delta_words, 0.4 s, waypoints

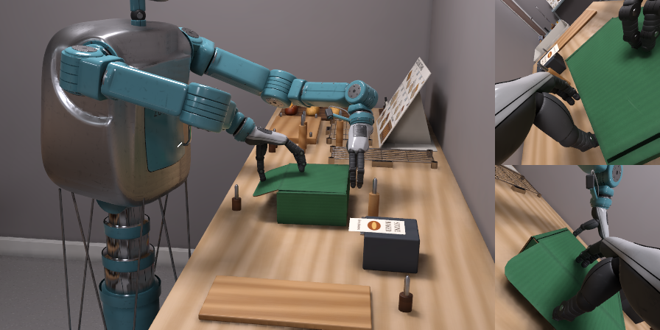R 90 504 1663, 29 96 0, 96 -29 0, 87, tips 15 -6 124, 21 96 125, 4 97 125. L 277 518 1654, 0 100 0, 10 0 100, 70, tips 15 -4 124, 21 -89 125, 4 -89 125. Base. Camera 593, 0 28 96, 100 0 0

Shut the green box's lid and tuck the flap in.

R right 3 down 8 near 2 tipright 8 close 3t500503501 L down 1 cw 1 open 1t500500500i500500500m500500500 B500500500
